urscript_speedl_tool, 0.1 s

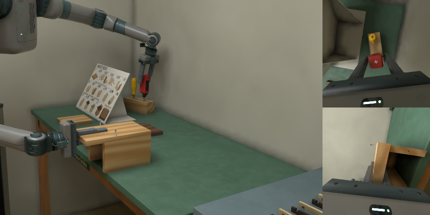R -210 470 1422, 84 0 55, 0 100 0, 18. L -90 411 2250, -20 97 16, 63 0 77, 64. Base. Camera 599, 1 25 97, 100 -3 0

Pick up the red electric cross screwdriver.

speedl(in_tool([0.000, 0.000, 0.000, 0.00, 0.00, 0.00]), a=5) # right
rq_move(255) # right
speedl(in_tool([-0.023, -0.002, 0.066, 0.00, 0.00, 0.00]), a=5) # left
rq_move(127) # left
set_base([0.000, 0.000, 0.00])
